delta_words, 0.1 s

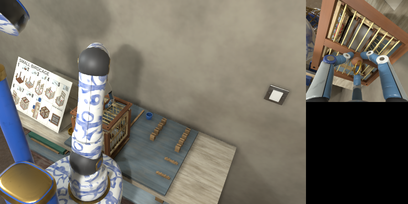R -169 834 939, -1 100 0, 46 0 89, 20, tips 0 -17 145, 15 9 146, -16 10 145. Base. Camera 1107, 6 64 76, 100 -9 0

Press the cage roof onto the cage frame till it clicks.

R left 1 near 1 tipaway 0 open 11t500534477i460477463m539477464
